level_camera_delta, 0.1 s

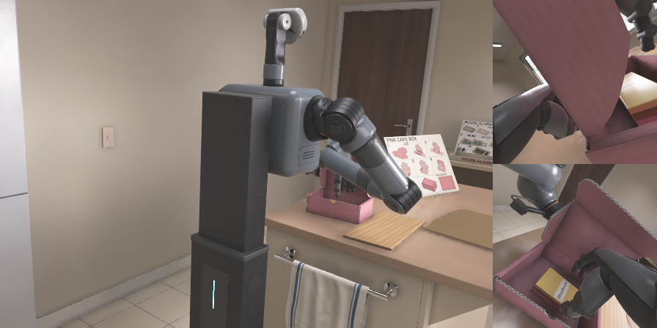R 393 453 1659, 1 100 5, 55 -4 83, 60, tips 17 8 124, 27 85 125, 6 85 124, -16 85 121. L 439 512 1791, 39 88 -27, -84 46 30, 0, tips 17 -42 123, 24 -53 125, 6 -51 124, -13 -41 61. Base. Camera 557, 1 22 98, 100 -5 0

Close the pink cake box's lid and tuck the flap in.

R490456484506497496492t500505500i500498500m500499500r500498500 L500500500t501497499i500502499m500501500r500500500 B500500500
